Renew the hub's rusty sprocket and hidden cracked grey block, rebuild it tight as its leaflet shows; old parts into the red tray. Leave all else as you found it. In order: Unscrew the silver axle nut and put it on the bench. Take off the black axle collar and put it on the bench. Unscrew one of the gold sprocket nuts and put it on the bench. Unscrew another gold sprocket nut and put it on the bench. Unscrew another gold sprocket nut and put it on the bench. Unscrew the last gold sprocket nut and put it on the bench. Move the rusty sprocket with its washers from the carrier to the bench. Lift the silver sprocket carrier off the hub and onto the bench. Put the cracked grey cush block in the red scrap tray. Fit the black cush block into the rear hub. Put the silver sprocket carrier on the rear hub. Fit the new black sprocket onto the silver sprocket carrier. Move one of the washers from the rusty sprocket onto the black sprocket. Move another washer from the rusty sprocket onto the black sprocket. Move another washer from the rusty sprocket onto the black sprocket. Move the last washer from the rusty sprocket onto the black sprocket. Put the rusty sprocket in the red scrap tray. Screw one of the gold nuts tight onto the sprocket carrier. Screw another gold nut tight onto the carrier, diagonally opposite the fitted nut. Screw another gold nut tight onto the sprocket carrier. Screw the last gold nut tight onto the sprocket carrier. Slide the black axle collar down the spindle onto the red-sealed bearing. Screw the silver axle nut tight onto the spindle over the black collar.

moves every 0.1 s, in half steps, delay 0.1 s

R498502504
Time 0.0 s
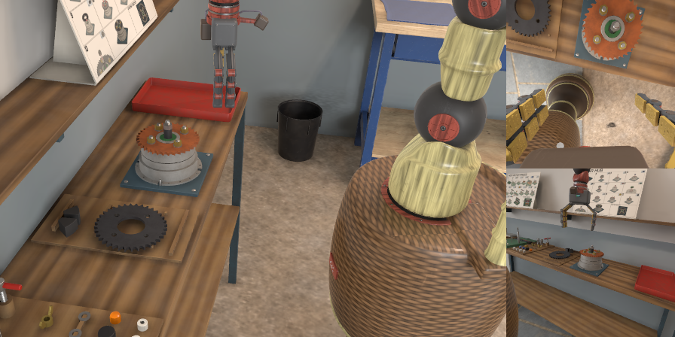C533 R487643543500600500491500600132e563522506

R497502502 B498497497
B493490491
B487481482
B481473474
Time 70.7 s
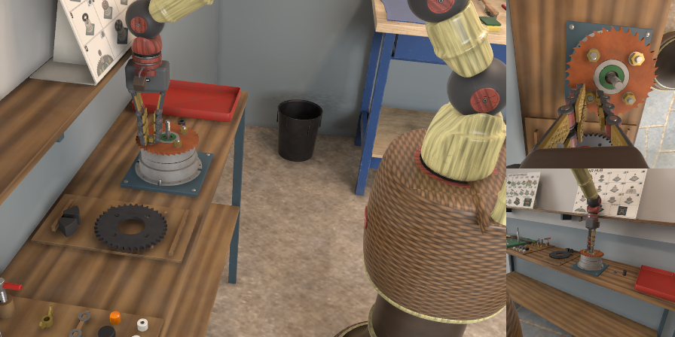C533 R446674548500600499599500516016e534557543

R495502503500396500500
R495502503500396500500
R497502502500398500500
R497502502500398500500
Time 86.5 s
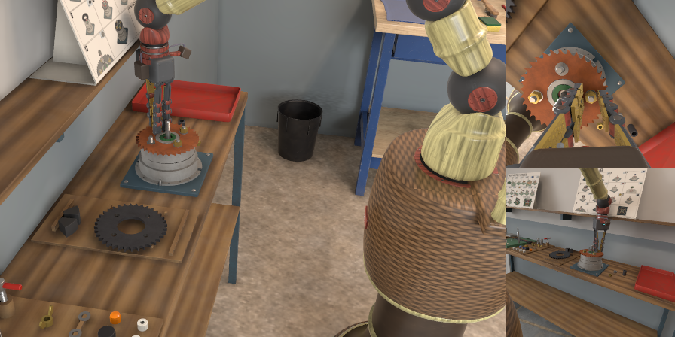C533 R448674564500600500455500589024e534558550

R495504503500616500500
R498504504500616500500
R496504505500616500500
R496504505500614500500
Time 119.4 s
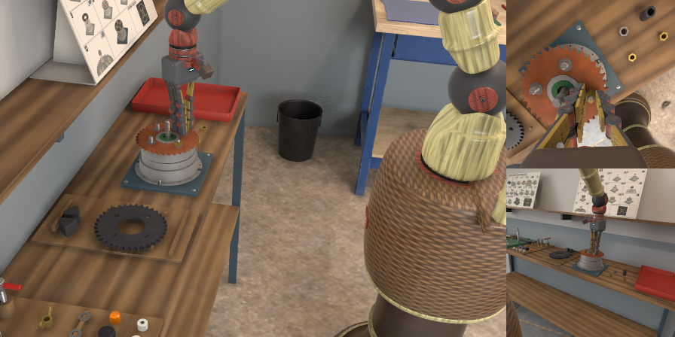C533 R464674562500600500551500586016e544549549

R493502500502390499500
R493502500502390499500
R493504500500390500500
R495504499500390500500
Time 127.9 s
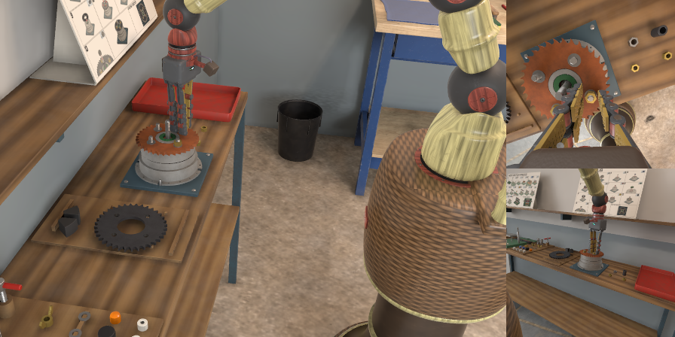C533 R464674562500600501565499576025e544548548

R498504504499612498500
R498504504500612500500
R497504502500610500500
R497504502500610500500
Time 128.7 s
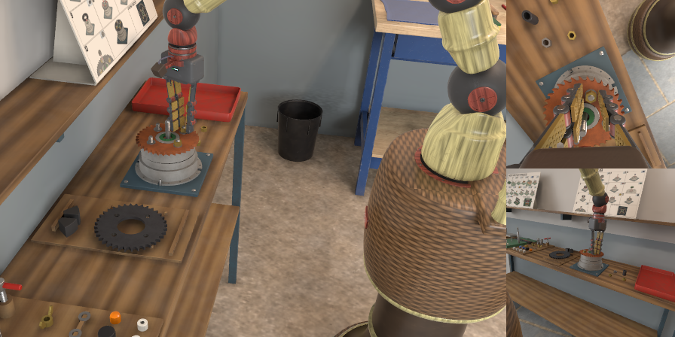C533 R464674562501600500577499437022e544549549

hold
R497504502499492498500
R495504503499454498500
R495504503500412500500
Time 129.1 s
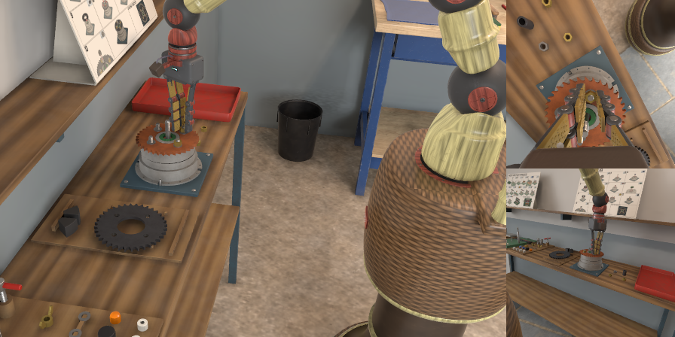C533 R464674562501600500586499448017e544549549

R495504503500392500494
R495504503500390500500
R495504503500390500500
R494504501500390500500
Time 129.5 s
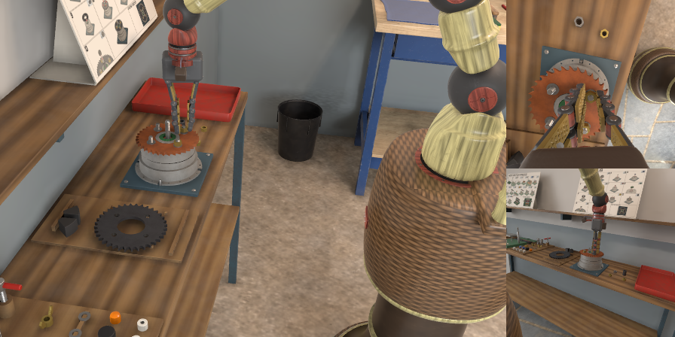C533 R464674562500600500596500527016e544549549

R494504501500388500500
R494504501500388500500
R494504501500390500500
R494504501500390500500
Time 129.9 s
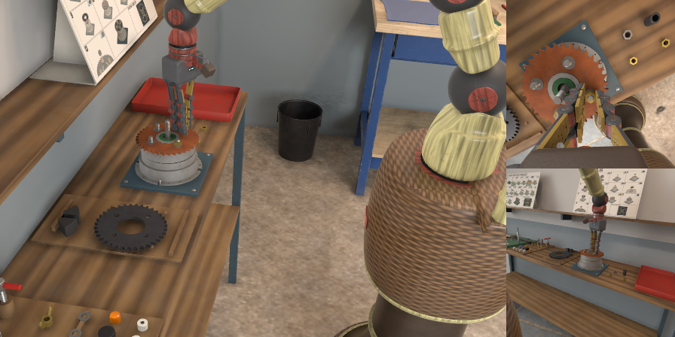C533 R464674562500600500534500594016e544549548

R494504501500388500500
R494504501500388500500
R496504500500390500500
R496504500500390500500
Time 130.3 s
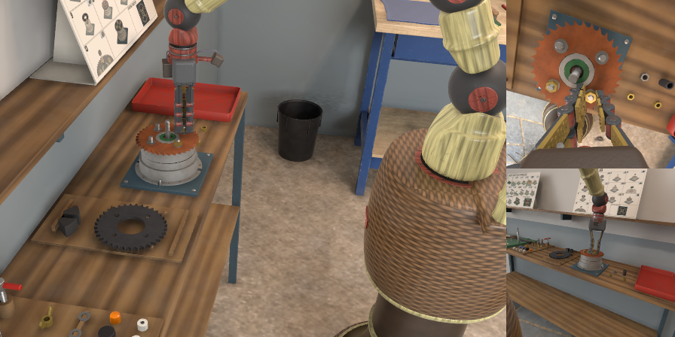C533 R464674562499600500462500593016e544548549

R496504500500388500500
R497504502500388500500
R497504502500390500500
R497504502500390500500
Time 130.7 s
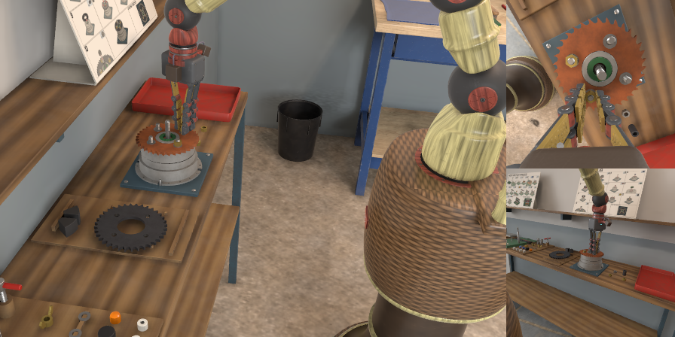C533 R464674562500600499406500534016e545548549

R497504502500388500500
R497504502500396500500
R497504502500436500500
R497504502500478500500
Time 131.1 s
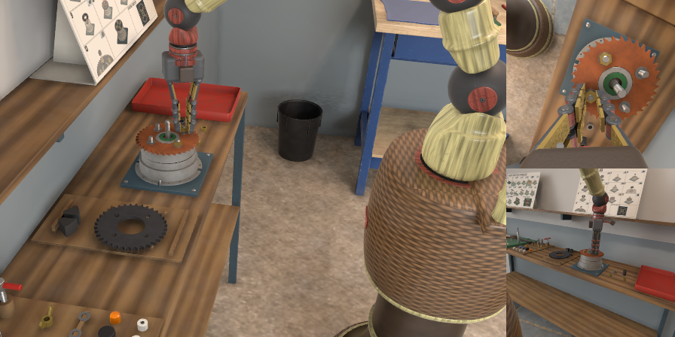C533 R464673562500600499406500465016e545548549

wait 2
R497504502500500500510
R497504502500500500508
hold
R497504502500508500500
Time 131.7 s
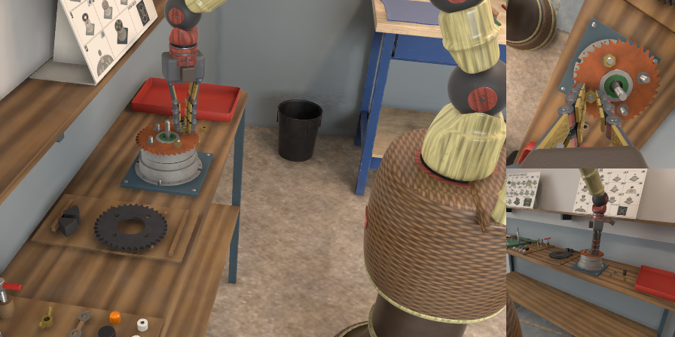C533 R464674562500600499406499465018e545548549

R495504503500546500500
R495504503500588500500
R495504503499608498500
R495504503499610498500
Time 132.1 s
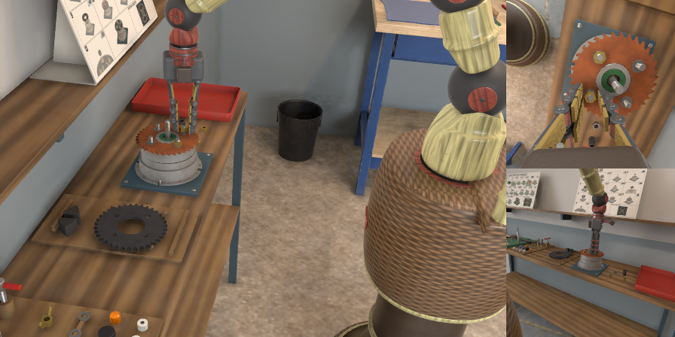C533 R464674562499600500400499508024e545548549

R495504503500610500500
R495504503500612500500
R497504502500612500500
R495504503500610500500
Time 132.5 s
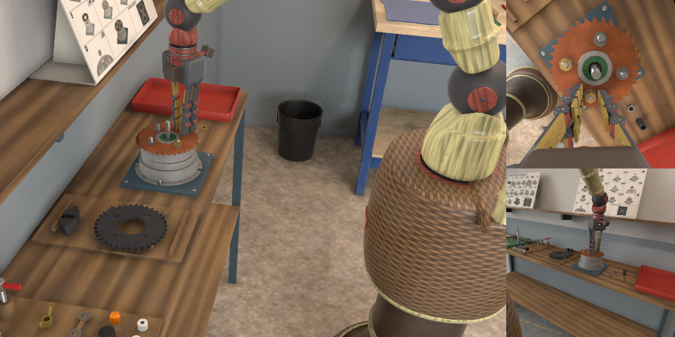C533 R464673562499600500440499580024e545548548

R495504503499610498500
R496504505499612498500
R498504504500612500500
R498504504500610500500
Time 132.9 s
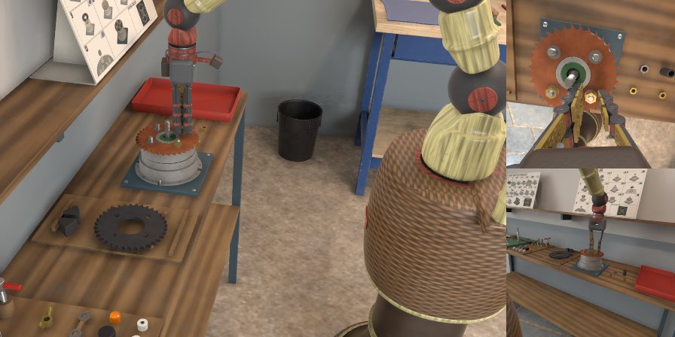C533 R464674562500600501519499598024e544548548

R497502502500610500500
R498504504499612498500
R498504504499612498500
R496504505500610500500
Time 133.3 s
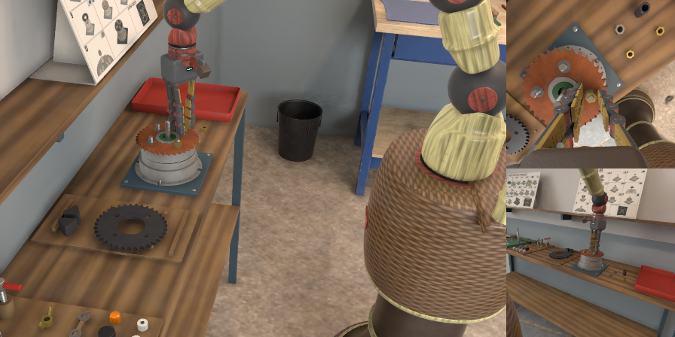C533 R464673562501600500591499542024e544549549

R497504502500610500500
R498504501500612500500
R497504502500612500500
R497504502500602500487
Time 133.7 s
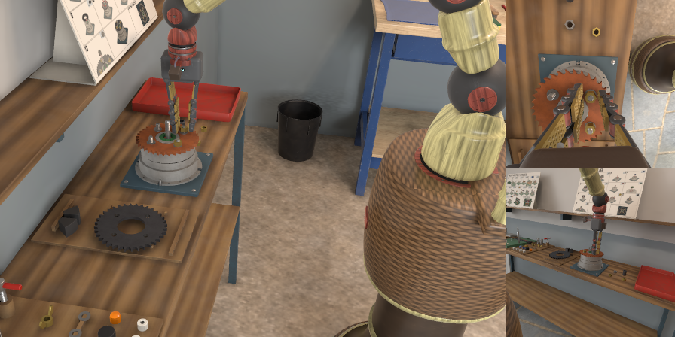C533 R464673562501600500592499461024e544549549

R497504502500564500500
hold
R497504502499504498500
R497504502499494498500
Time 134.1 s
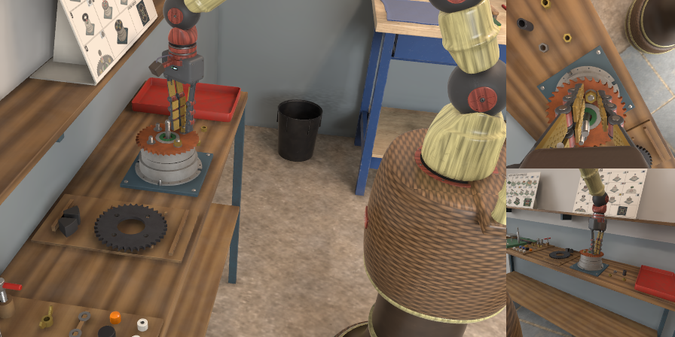C533 R465673562501600500577499437017e544549549

R495504503500454500500
R495504503500412500493
R495504503500392500504
R494504501500388500500
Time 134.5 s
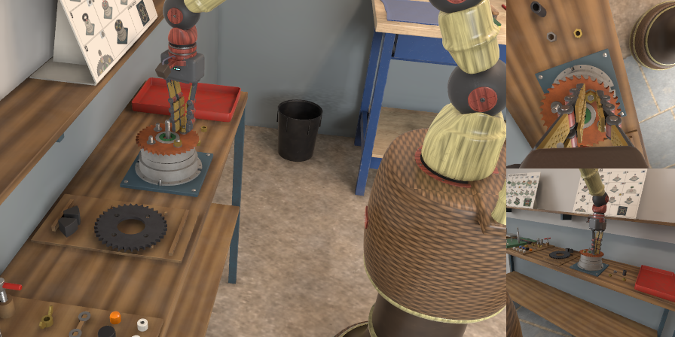C533 R464673562501600500599499486016e544549549

R494504501500388500500
R494504501500390500500
R494504501500390500500
R494504501500390500500
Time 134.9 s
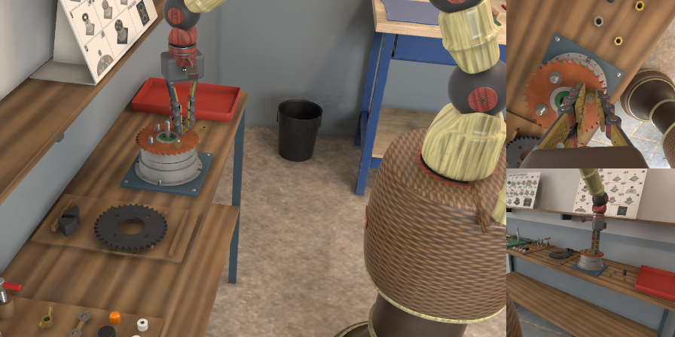C533 R464673562500600500583500556016e544548548

R494504501500388500500
R494504501500388500500
R494504501500390500500
R496504500500390500500
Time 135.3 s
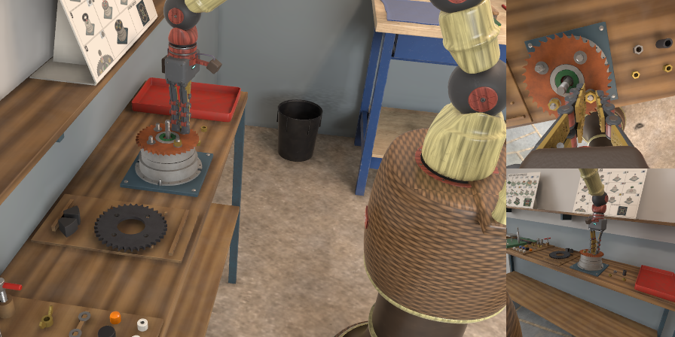C533 R464673562500600500514500599016e545548548

R496504500500388500500
R496504500500388500500
R496504500500390500500
R497504502500390500500
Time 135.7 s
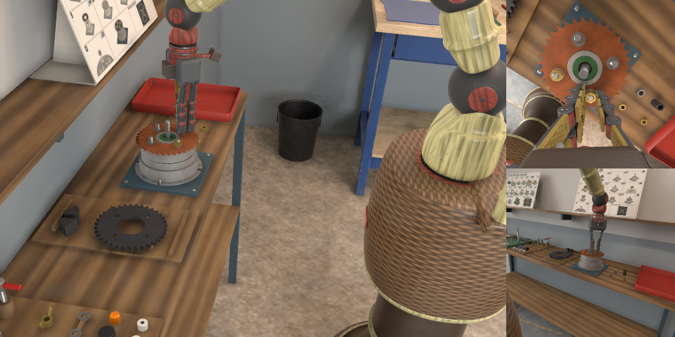C533 R464673562499600499428500569016e545548549

R497504502500390500500
R497504502500388500500
R497504502500388500500
R497504502500396500500
